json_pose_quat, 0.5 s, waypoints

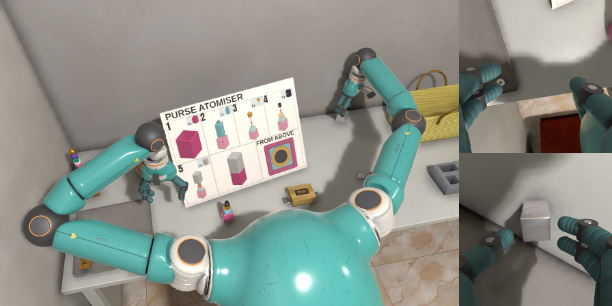R 631 -479 71, 9 6 -99, -55 83 0, 45, tips 0 -31 146, 12 30 146, -12 30 146. L 345 253 171, 0 0 -100, -33 -95 0, 70, tips 0 44 146, 12 -42 147, -12 -43 147. Base. Camera -322 236 1034, 66 -17 -73, -28 -96 -3
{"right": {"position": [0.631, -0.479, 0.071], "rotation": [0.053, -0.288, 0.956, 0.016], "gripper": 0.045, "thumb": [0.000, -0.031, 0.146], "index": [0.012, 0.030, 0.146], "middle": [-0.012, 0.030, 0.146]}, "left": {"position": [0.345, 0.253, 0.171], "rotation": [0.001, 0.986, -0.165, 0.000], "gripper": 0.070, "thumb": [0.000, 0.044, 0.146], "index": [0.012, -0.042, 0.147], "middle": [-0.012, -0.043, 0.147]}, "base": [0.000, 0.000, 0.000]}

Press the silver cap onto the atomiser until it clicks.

{"right": {"position": [0.632, -0.477, 0.049], "rotation": [0.052, -0.288, 0.956, 0.013], "gripper": 0.040, "thumb": [0.000, -0.029, 0.145], "index": [0.012, 0.028, 0.146], "middle": [-0.012, 0.028, 0.146]}, "left": {"position": [0.346, 0.253, 0.171], "index": [0.012, -0.043, 0.147]}}
